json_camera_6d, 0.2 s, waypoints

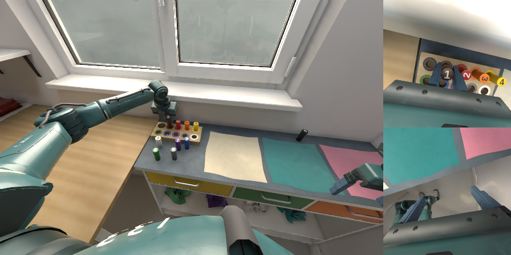R 495 203 406, 0 74 67, 97 17 -19, 110. L -117 -42 709, 6 49 87, 98 12 -13, 25. Base. Head 15 42. Camera 1300, 0 -74 -67
{"right": {"position": [0.495, 0.203, 0.406], "rotation": [0.259, -0.645, 0.719, 0.966, 0.172, -0.193], "gripper": 0.110}, "left": {"position": [-0.117, -0.042, 0.709], "rotation": [0.165, -0.866, 0.472, 0.984, 0.115, -0.133], "gripper": 0.025}, "base": [0.000, 0.000, 0.000], "head": [0.262, 0.732]}

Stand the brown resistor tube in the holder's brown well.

{"right": {"position": [0.495, 0.203, 0.406], "rotation": [0.258, -0.645, 0.719, 0.966, 0.172, -0.193], "gripper": 0.110}, "left": {"position": [-0.117, -0.033, 0.716], "rotation": [0.166, -0.866, 0.471, 0.984, 0.116, -0.134], "gripper": 0.020}, "base": [0.000, 0.000, 0.000], "head": [0.262, 0.732]}
